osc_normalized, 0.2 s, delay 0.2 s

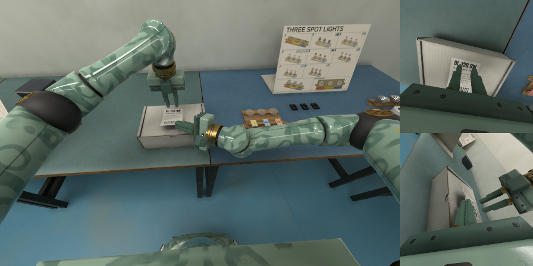R 496 49 106, 51 84 -19, 41 -5 91, 0. L 592 77 121, 0 -1 -100, 1 -100 1, 22. Base. Camera 182 -4 468, 60 -4 -80, -6 -100 0

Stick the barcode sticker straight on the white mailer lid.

[0.000, 0.000, 0.000, 0.000, 0.000, 0.000, 1.00, -0.002, 0.000, -0.042, 0.000, 0.000, 0.000, 0.60, 0.000, 0.000, 0.000]
